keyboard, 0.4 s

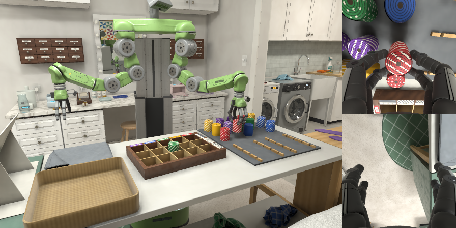R -634 358 1290, 0 100 0, 22 0 -98, 126, tips 18 -74 147, 18 74 147, -18 74 147, -18 -74 147. L 394 417 1307, 1 100 0, 45 -1 -89, 39, tips 19 27 146, 18 -28 146, -18 -24 146, -18 24 146. Base. Camera 535, 0 27 96, 100 1 0

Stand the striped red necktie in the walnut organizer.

L> a60 r37 s40 x15 thumb 0 -2 0 index 0 3 -1 middle 0 4 -1 ring 0 -4 -1
